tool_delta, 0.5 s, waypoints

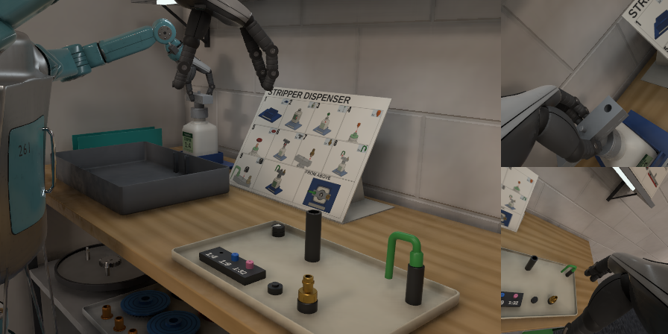R -36 47 694, 0 100 0, 100 0 10, 96, tips 15 -12 123, 21 106 124, 4 106 125. L -157 159 1593, -1 100 0, -88 0 -47, 28, tips 16 -24 125, 24 -68 125, 6 -67 125. Base. Camera 381, 0 23 97, 100 -1 0

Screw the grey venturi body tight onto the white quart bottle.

R500500500500500500500 L500500500501501603485t502474492i498512497m500512495 B500500500
